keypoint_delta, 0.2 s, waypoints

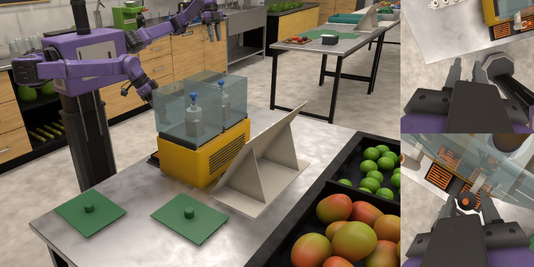R -180 488 1206, 50 87 2, 3 1 -100, 49. L 60 291 1574, 13 96 -26, -90 0 -43, 26. Base. Camera 718, -2 45 89, 100 4 0

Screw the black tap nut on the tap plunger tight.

R500500502502501457499500537 L500500500 B500500500
